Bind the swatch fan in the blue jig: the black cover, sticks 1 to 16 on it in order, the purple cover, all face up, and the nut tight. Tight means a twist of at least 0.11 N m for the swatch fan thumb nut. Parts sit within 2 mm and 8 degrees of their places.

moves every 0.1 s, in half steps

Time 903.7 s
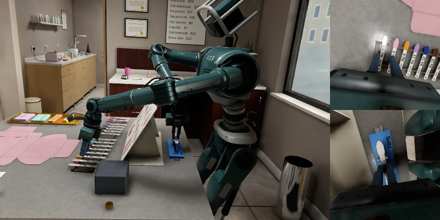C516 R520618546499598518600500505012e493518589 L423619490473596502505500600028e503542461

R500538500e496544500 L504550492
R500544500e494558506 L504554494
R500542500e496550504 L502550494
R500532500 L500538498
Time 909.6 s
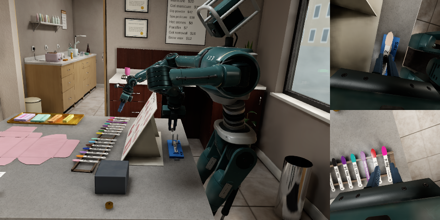C516 R431616653464593502506500600028e517532666 L516610554499596528600500505013e498532470

hold
L509504491
L517508481
L523512475500502500500
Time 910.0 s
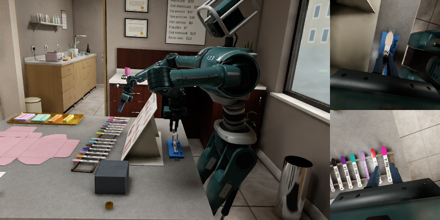C516 R431616653464593502506500600028e517532666 L518611552499596528600500505013e499532469

L523510475
L517510481
L511510487
L504510494
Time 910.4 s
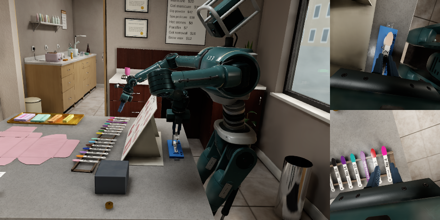C516 R431616653464593502506500600028e517532666 L522613548499596528600500504013e500534466

L502510498
L500508500
L500508500
L498508500
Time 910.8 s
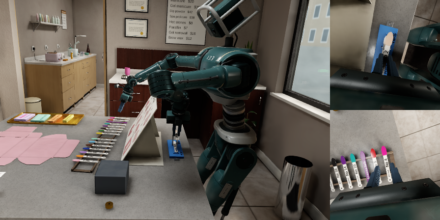C516 R431616653464593502506500600028e517532666 L522614548499596528600500504013e500535466

L500508500
L500508500
L500508500
L500506500
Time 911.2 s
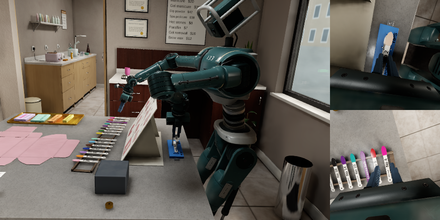C516 R431616653464593502506500600028e517532666 L522616547499596528600500504013e500537466

hold
hold
hold
L500506500
L500514500
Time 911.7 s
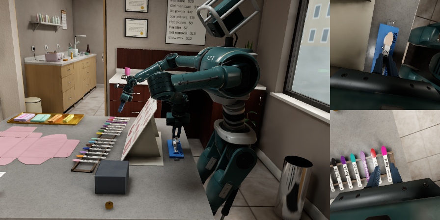C516 R431616653464593502506500600028e517532666 L522617548499596528600500504013e500537466

L500526500
L500536500
L500542500
L500540500
